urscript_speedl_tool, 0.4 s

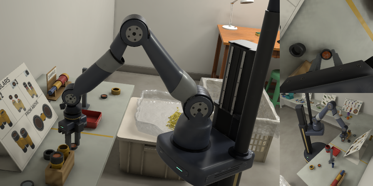R -210 767 1144, 0 100 0, 58 0 82, 36. Base. Camera 1579, 3 41 91, 100 -8 0

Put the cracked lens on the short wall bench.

speedl(in_tool([0.001, 0.000, 0.030, 0.00, 0.00, 0.01]), a=5)
rq_move(183)
set_base([0.000, 0.000, 0.000])
